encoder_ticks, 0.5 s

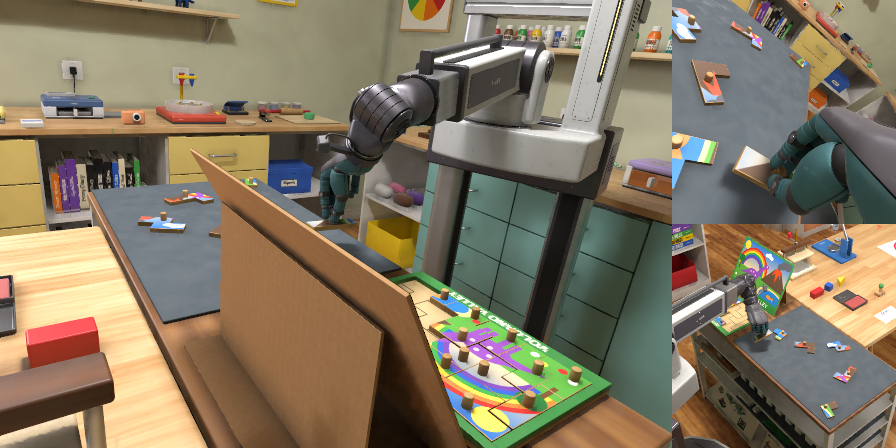R joints -1 81 61 -32 -100 120, 545 -92 81, 1 0 -100, -48 -88 0, 5, tips 15 38 122, 24 56 121, 7 60 122, -8 30 73, -17 32 64. Torso joints 645. Base. Camera 1194 398 360, -76 -56 -34, -62 78 9
2033,2970,61,1684,916,3413,5,15,38,122,24,56,121,7,60,122,-8,30,73,-17,32,64,645,0,0,2048

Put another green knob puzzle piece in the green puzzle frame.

1909,2976,109,1731,853,3516,0,15,41,121,24,55,121,6,58,122,-9,30,72,-17,32,65,645,0,0,2048
